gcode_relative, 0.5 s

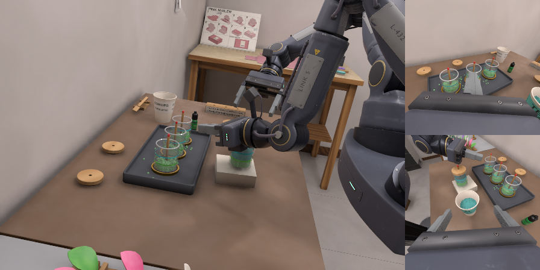R 413 -245 128, 24 77 -60, 95 -30 0, 100. L 532 -15 126, 84 -48 -27, -50 -87 -1, 0. Base. Camera 454 824 462, 9 -92 -39, -98 -14 12

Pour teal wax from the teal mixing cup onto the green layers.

T1 G91 G1 X-7.8 Y4.5 Z-1.1 A0.3 B-0.2 C1.3 S100.0
